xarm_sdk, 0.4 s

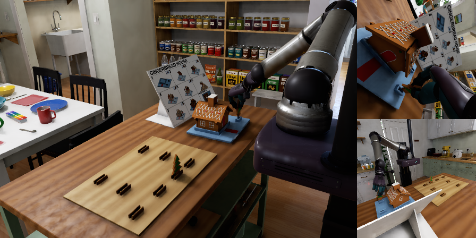R 426 -427 96, 2 -44 -90, 100 5 0, 3, tips 15 37 124, 23 55 125, 7 55 126, -9 38 59, -21 40 54. Base. Camera -75 803 629, 52 -75 -41, -83 -55 -4
arm.set_servo_cartesian([425.9, -426.8, 96.3, 179.8, 26.0, 92.8])
arm.set_gripper_position(22)
arm.move_thumb(15.2, 37.4, 124.5)
arm.move_index(23.3, 55.3, 125.1)
arm.move_middle(6.7, 54.5, 125.7)
arm.move_ring(-9.3, 37.9, 59.0)
arm.move_little(-20.7, 39.6, 54.3)
base.move(0.0, 0.0, 0.0)

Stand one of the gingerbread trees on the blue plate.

arm.set_servo_cartesian([425.8, -427.6, 91.7, 180.1, 26.4, 95.7])
arm.set_gripper_position(0)
arm.move_thumb(16.1, 49.2, 120.5)
arm.move_index(22.4, 50.6, 123.4)
arm.move_middle(6.1, 49.0, 123.0)
arm.move_ring(-9.5, 37.8, 58.9)
arm.move_little(-20.9, 39.6, 54.7)
base.move(0.0, 0.2, 0.0)
